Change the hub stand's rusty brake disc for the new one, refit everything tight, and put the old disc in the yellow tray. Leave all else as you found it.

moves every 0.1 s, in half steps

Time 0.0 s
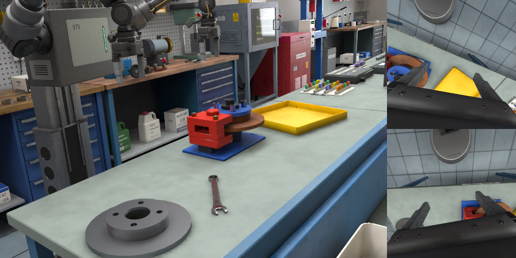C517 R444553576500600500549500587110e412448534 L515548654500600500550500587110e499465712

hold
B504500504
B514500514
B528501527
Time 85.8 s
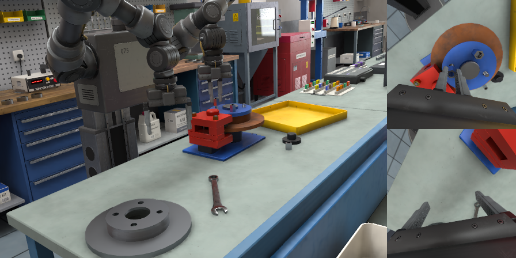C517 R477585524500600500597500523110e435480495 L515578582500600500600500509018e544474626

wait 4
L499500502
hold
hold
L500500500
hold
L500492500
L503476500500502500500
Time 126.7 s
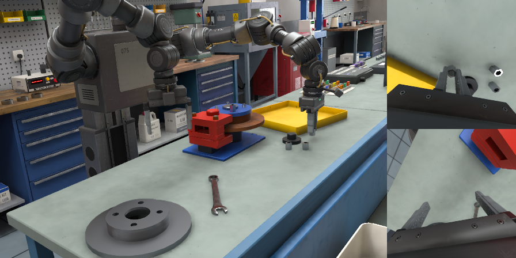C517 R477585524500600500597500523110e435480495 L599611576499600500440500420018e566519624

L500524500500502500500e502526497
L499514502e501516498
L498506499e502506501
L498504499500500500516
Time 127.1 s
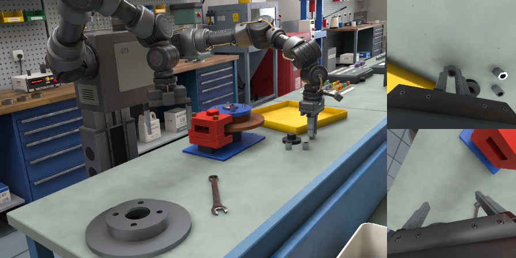C517 R477585524500600500597500523110e435480495 L599614576499600500440500420018e566523624

hold
hold
hold
hold
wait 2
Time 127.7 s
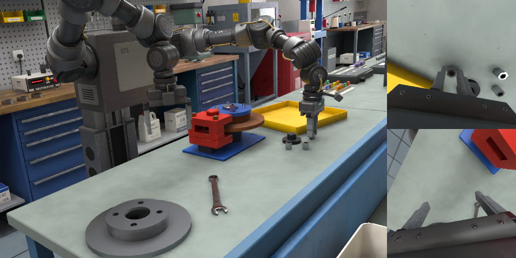C517 R477585524500600500597500523110e435480495 L599614576499600500440500420033e566523624

L500502500
hold
hold
L500484500
L499466502
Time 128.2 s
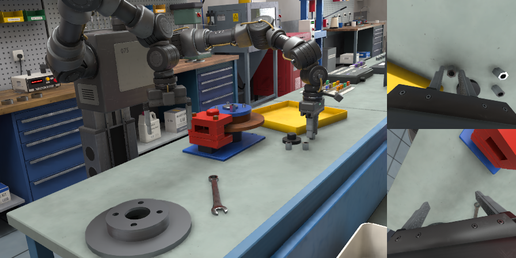C517 R477585524500600500597500523110e435480495 L599613576499600500440500420034e566523624

L490446500500508500500
L478436498500520500500
L460436496500536500500
L442446496500552500500
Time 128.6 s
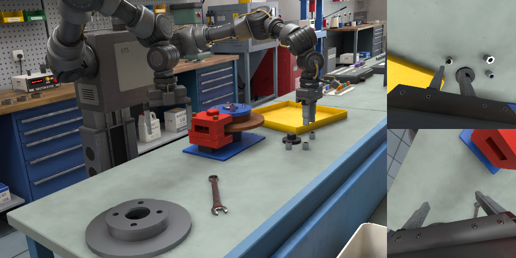C517 R477585524500600500597500523110e435480495 L595601576500600500429500430034e566513627

L428446495500568500500
L418444494500576500500e486436517
L414440493500580500500e480434512
L414440493502580501500e478438508
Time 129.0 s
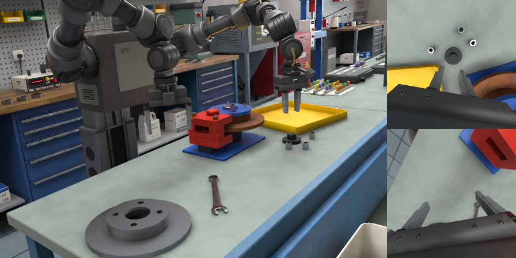C517 R477585524500600500597500523110e435480495 L578589575501600500403501477034e563500632

L414442493502582501500e476442504
L412444492500582503500e473444502
L409452493500582503500
L405462492500582500500
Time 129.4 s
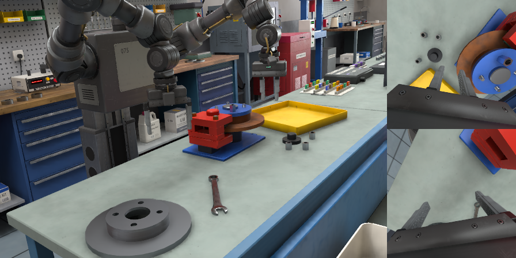C517 R477585524500600500597500523110e435480495 L559577573500600500407500538034e557488632

L399478492500580500500
L399488492500580503500
L407494493500574503500
L422500492502562501500
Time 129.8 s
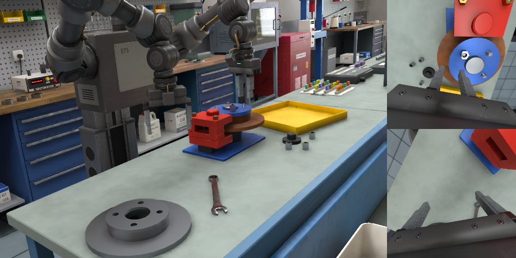C517 R477585524500600500597500523110e435480495 L538573571500600500444500583034e552482629

L442512496500544500500
L462524496499528502500e493504479
L481532498500514503500
L496532499
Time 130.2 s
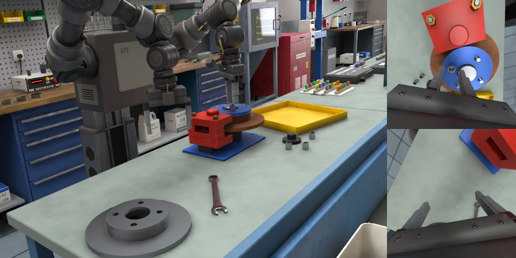C517 R477585524500600500597500523110e435480495 L529578570500600500466500594034e550482623

L500524500
L500514500
L500506500
L500504500
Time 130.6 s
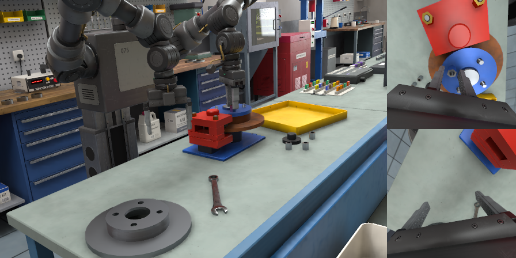C517 R477585524500600500597500523110e435480495 L529581570500600500466500594034e551485622

hold
hold
hold
L499500502
L499502502500500500476
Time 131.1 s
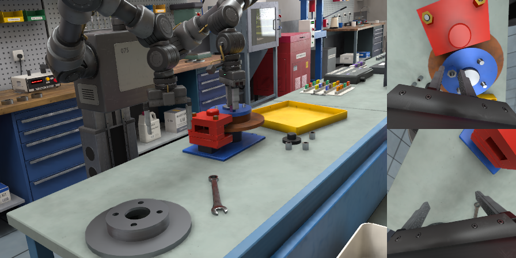C517 R477585524500600500597500523110e435480495 L529582570500600500466500594034e551485622

hold
hold
hold
L500500500498494499500
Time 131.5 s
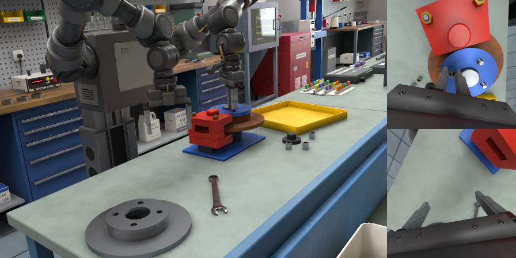C517 R477585524500600500597500523110e435480495 L529582570500600500466500594018e551485622

L500500500500468500492
L500500500500438500500
L500500500500412500500
L500500500500398500500e504508501
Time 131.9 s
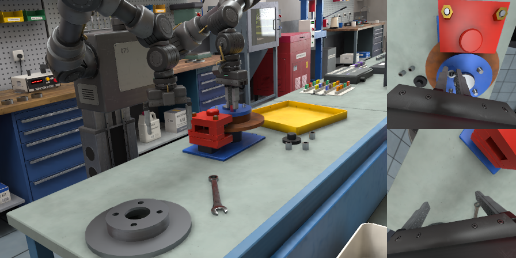C517 R477585524500600500597500523110e435480495 L529582570500600500431500572018e552487622

L500500500500392500500
L500500500500390500500
L500500500500388500500
L500500500500388500500e506508499
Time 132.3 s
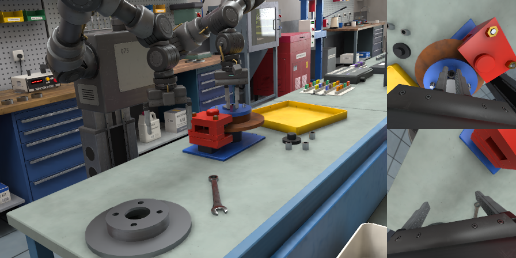C517 R477585524500600500597500523110e435480495 L529582570500600500400500499018e554489622

L500500500500388500500
L500500500500388500500
L500500500500388500500
L500500500500388500500e504508501
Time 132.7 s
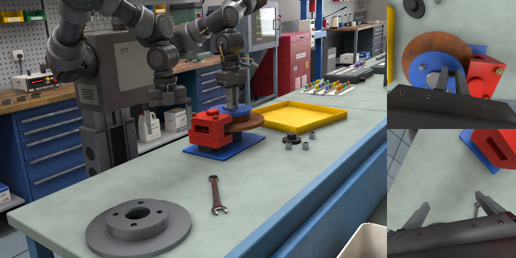C517 R477585524500600500597500523110e435480495 L529582570500600500434500425018e555492622

L500500500500388500500
L500500500500390500500e503506500
L500500500500388500500e494488501
L500500500500388500500
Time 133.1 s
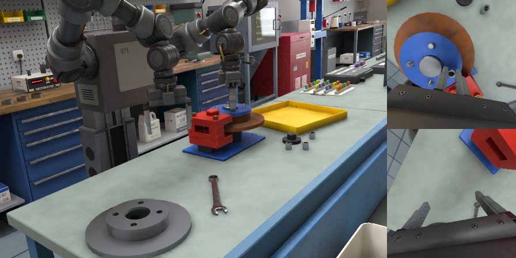C517 R477585524500600500597500523110e435480495 L529582570500600500512500401018e555492622

L500500500500390500500e502502501
L500500500500388500500
L500500500500388500500e503504500
L500500500500388500500e496490502
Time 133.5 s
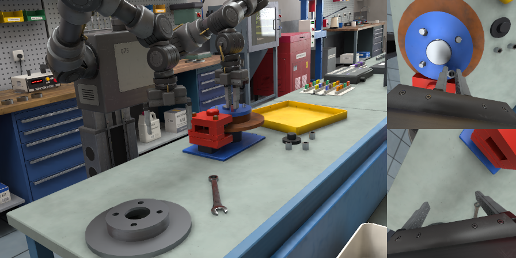C517 R477585524500600500597500523110e435480495 L529582570500600500581500442018e556493622

L500500500500388500500
L500500500500392500500e503502502
L500500500500404500500
L500500500500424500510
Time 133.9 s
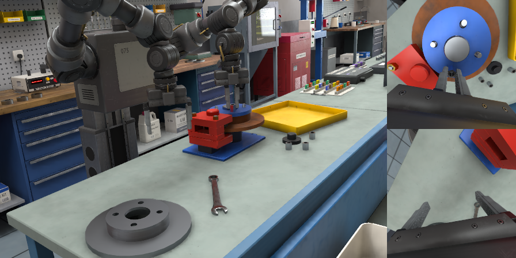C517 R477585524500600500597500523110e435480495 L529582570500600500599500516018e556492622

L500500500500454500500
hold
hold
L500500500500506500500
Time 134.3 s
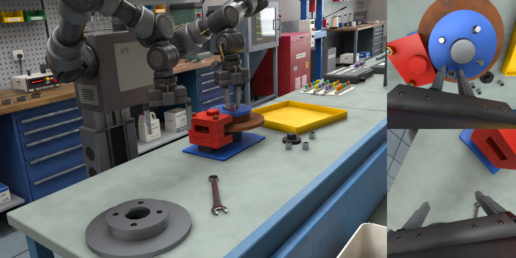C517 R477585524500600500597500523110e435480495 L529582570500600500593500536028e556493622

L500500500500536500500
L500500500500570500500e496488502
L500500500500594500500
L499500502500606500500
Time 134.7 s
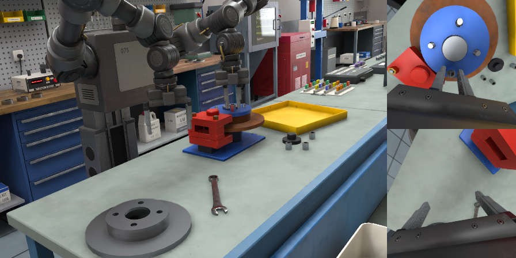C517 R477585524500600500597500523110e435480495 L529582570500600500600500492028e555492622

L499498502500612500500e493486502
L500498500500610500500
L500500500500610500500
L500500500500610500500e493488502
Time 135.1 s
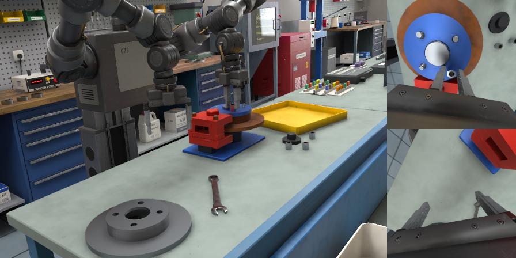C517 R477585524500600500597500523110e435480495 L529582571500600500561500420028e554490622

L500500500500612500500
L500500500500612500500
L500500500499612502500e492486501
L500500500499612502500
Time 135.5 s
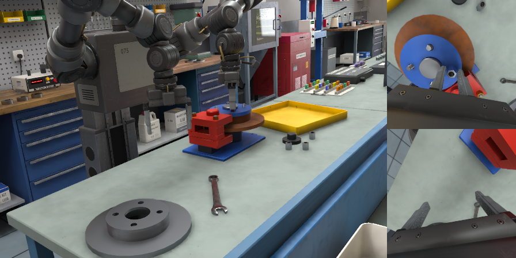C517 R477585524500600500597500523110e435480495 L529582570500600500482500402028e552487622

L500498500500612500500
L499500502498612499500
L498500499498612499500e490484500
L500500500500612500500
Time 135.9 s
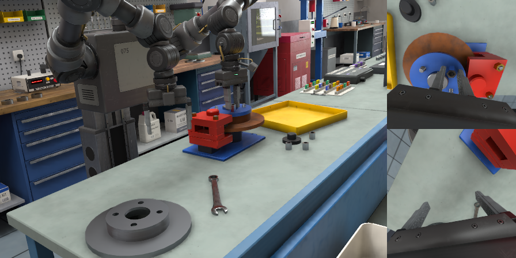C517 R477585524500600500597500523110e435480495 L529582570500600500415500447028e551484622

L500498500500612500500
L499500502500612500500e490486500
L500500500500612500500
L500500500500612500500
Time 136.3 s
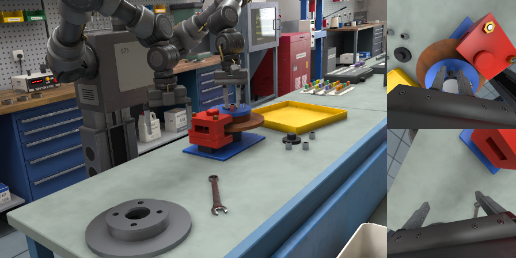C517 R477585524500600500597500523110e435480495 L529582570500600500404500528028e548481622

L500500500500610500500
L500500500500610500500e488484499
L500500500500612500500
L500498500500610500500
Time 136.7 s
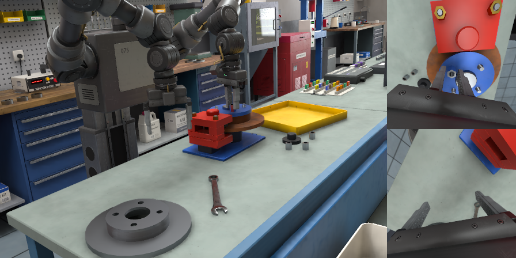C517 R477585524500600500597500523110e435480495 L529582570500600500456500590028e546479621

L499498502500600500500
L500500500500586500500e490488500
L500500500500552500500
hold
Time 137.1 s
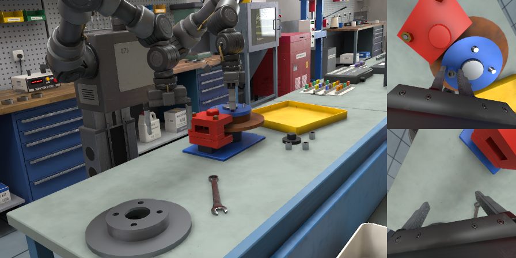C517 R477585524500600500597500523110e435480495 L529582570500600500515500599028e544477621

hold
L500500500500500500482
hold
hold
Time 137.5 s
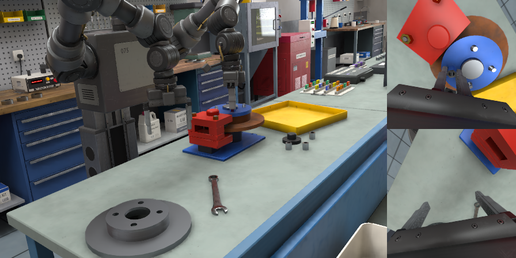C517 R477585524500600500597500523110e435480495 L529582570500600500516500599019e544477621

hold
hold
hold
L500500500500466500500
L500500500500430500500
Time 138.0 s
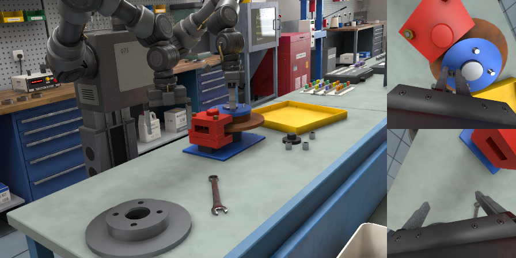C517 R477585524500600500597500523110e435480495 L529582570500600500499500600018e545477621

L500500500500406500500
L500500500500396500500e509508505
L500500500500390500500
L500500500500388500500
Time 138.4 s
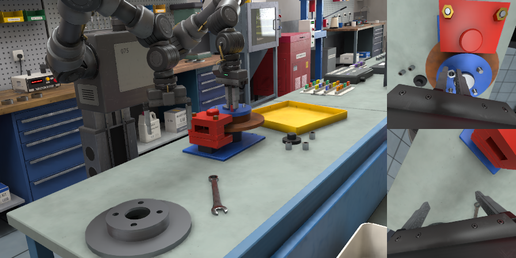C517 R477585524500600500597500523110e435480495 L529582570500600500429500570018e547480622

L500500500500388500500e510510503
L500500500500390500500
L500500500500386500500
L500500500500388500500e509510502
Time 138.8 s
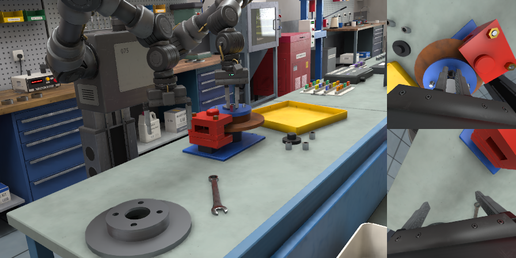C517 R477585524500600500597500523110e435480495 L529582571500600500400500494018e549482622

L500500500500388500500
L500500500500390500500
L500500500500388500500
L500500500500388500500e507508501
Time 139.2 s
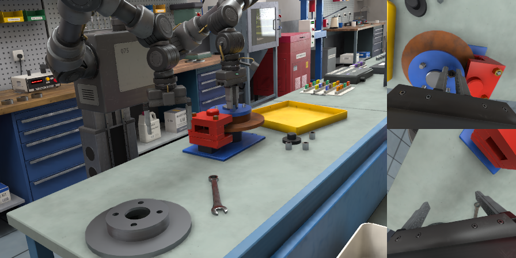C517 R477585524500600500597500523110e435480495 L529582570500600500437500422018e551485622

L500500500500388500500
L500500500500390500500
L500500500500390500500e506512499
L500500500500388500500
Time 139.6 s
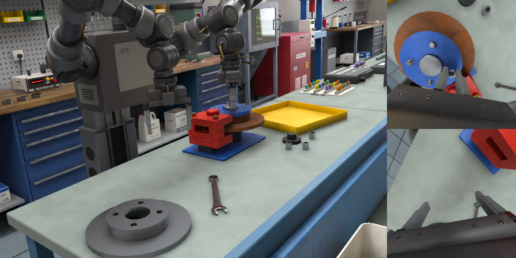C517 R477585524500600500597500523110e435480495 L529582570500600500515500401018e553487622

L500500500500388500500
L500500500500390500500e506510499
L500500500500390500500
L500500500500388500500
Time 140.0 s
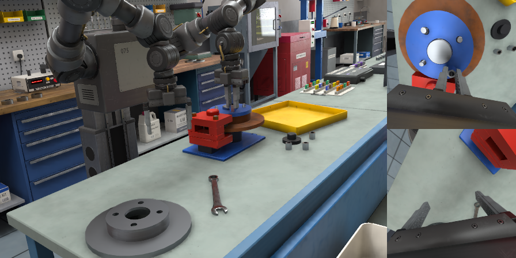C517 R477585524500600500597500523110e435480495 L529581570500600500583500445018e554490622

L500500500500388500500e506510499
L500500500500390500500
L500500500500400500500
L500500500500420500510e504506501
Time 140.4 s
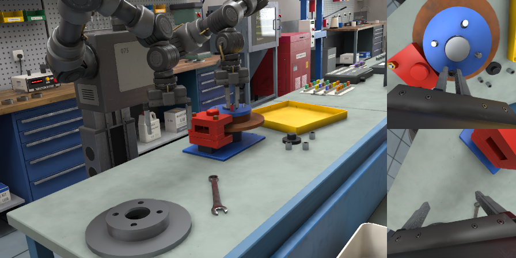C517 R477585524500600500597500523110e435480495 L529581570500600500598500518018e556493622

L500500500500452500500
hold
hold
L499500502500506500500
